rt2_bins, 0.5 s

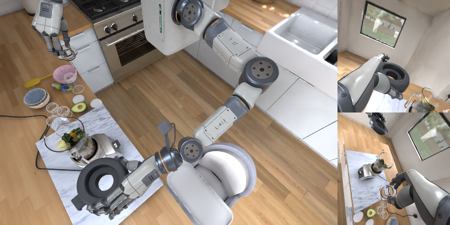R 436 -72 1430, 10 -9 -99, 74 68 1, 28, tips 15 24 124, 25 68 125, 6 67 125, -10 43 56, -22 42 51. L 537 371 1365, 55 -72 -42, -83 -50 -23, 96, tips 11 0 125, 21 -129 107, 2 -129 114, -17 -121 112, -31 -125 83. Camera 478 535 1825, -34 -38 -86, -77 64 1

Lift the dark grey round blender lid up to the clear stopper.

0 122 128 134 128 128 140 219 128 128 128 128 127 128 128 128 129 128 128 128 128 128 128 95 93 142 126 129 67 0 128 128 128 128 128 128 128 128 128 128 128 128 128 128 128
